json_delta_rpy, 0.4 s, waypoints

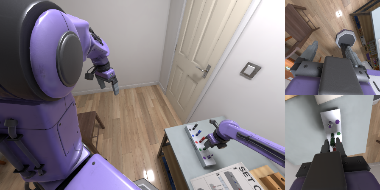R 527 -202 122, 0 0 -100, -62 78 0, 24. L 382 411 422, 0 0 -100, 0 -100 0, 94. Base. Camera 122 42 759, 63 37 -68, 51 -86 0

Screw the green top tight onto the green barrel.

{"right": {"position": {"x": 0.4, "y": 0.2, "z": -0.4}, "grip": 0.19}, "left": {"position": {"x": 0.1, "y": -0.2, "z": 0.1}}, "base": {"forward": 0.2, "left": 0.0, "turn_left": 0.0}}
